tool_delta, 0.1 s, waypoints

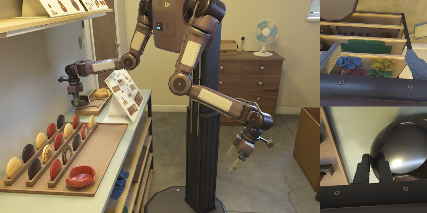R -520 596 1581, 0 100 -1, 13 1 99, 13. L 273 626 955, -45 89 7, -14 0 -99, 110. Base. Camera 696, -1 37 93, 100 2 0

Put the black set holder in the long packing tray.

R489579497499500501487 L500500500500500500500 B500500500
